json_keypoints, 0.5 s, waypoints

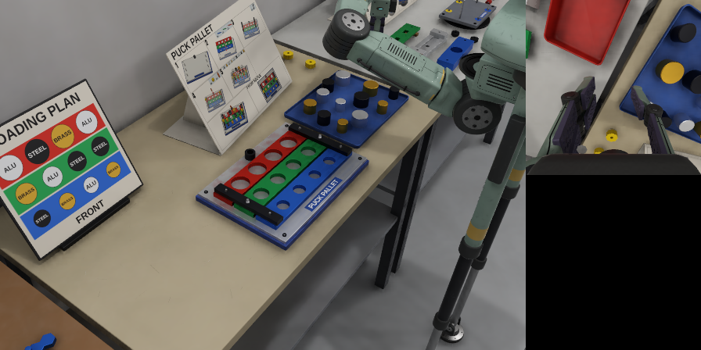R 632 -247 124, -1 0 -100, -44 90 0, 49. Base. Camera -58 1260 985, 45 -61 -66, -80 -60 1
{"arm": {"points": [632.6, -246.1, 243.6, 647.0, -277.3, 123.6, 616.4, -215.7, 123.6]}, "base": [0.0, 0.0, 0.000]}

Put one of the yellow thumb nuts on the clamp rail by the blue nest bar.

{"arm": {"points": [799.1, -166.8, 196.7, 821.0, -192.8, 76.6, 777.1, -139.8, 76.9]}, "base": [0.0, 0.2, 0.000]}
